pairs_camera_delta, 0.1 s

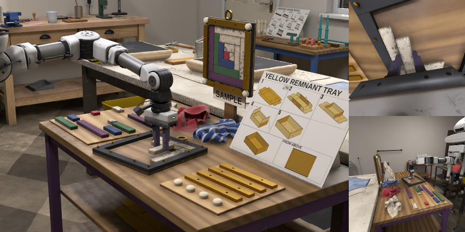R -44 97 1795, 1 96 28, -72 -19 67, 31. Base. Camera 642, 0 -96 -28

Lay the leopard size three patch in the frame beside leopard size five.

position x=+0 y=+6 z=+2 grip=-31
